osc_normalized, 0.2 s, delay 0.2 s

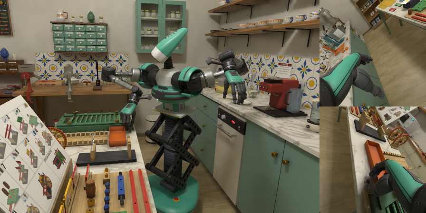R 423 35 901, 2 1 -100, 95 31 3, 23, tips 15 27 124, 24 66 125, 6 66 125, -10 40 66, -21 39 60. L 235 567 1130, 1 0 -100, -57 -82 -1, 96, tips 15 12 123, 21 -106 124, 4 -106 125, -13 -107 122, -28 -104 102. Base. Camera 1232 1066 1366, -69 -67 -25, -70 72 2

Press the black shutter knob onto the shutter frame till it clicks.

[0.001, 0.001, -0.019, 0.000, 0.000, 0.000, 0.69, -0.001, 0.018, 0.000, 0.000, -0.020, 0.000, 0.000, -0.024, 0.000, 0.000, 0.000, 0.000, 0.000, 0.000, 0.000, 0.000, 0.000, 0.000, 0.000, 0.000, 0.000, -1.00, 0.000, 0.000, 0.000, 0.000, 0.000, 0.000, 0.000, 0.000, 0.000, 0.000, 0.000, 0.000, 0.000, 0.000, 0.000, 0.000, 0.000, 0.000]
